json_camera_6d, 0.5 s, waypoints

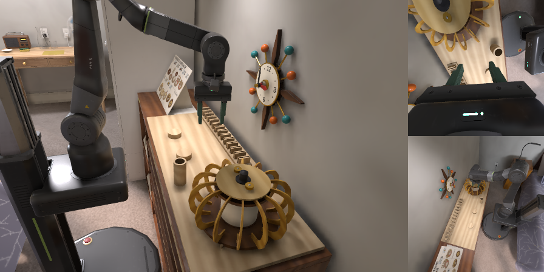R 23 -53 827, -3 87 49, -99 2 -10, 60. Base. Camera 655, 4 -87 -49
{"arm": {"position": [0.023, -0.053, 0.827], "rotation": [0.100, 0.495, -0.863, -0.994, 0.022, -0.103], "gripper": 0.060}, "base": [0.000, 0.000, 0.000]}

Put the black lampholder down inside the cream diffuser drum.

{"arm": {"position": [0.022, -0.054, 0.828], "rotation": [0.100, 0.498, -0.861, -0.994, 0.020, -0.104], "gripper": 0.060}, "base": [0.000, 0.000, 0.000]}
